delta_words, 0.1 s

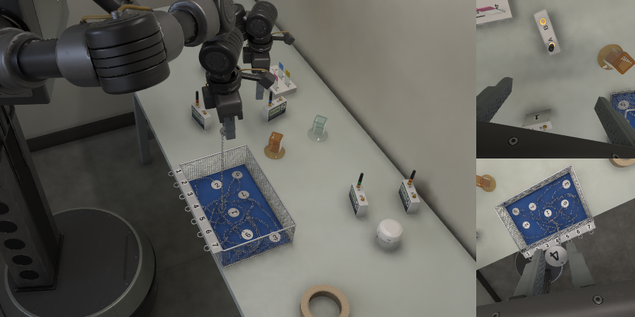R 7 811 834, 8 100 4, 20 2 -98, 29. L 88 1011 1231, 0 100 0, 9 0 -100, 110. Base. Camera 1956, 2 74 68, 100 -3 0

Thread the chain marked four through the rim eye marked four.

R up 22 tipaway 1 tipright 1 close 5 L right 0
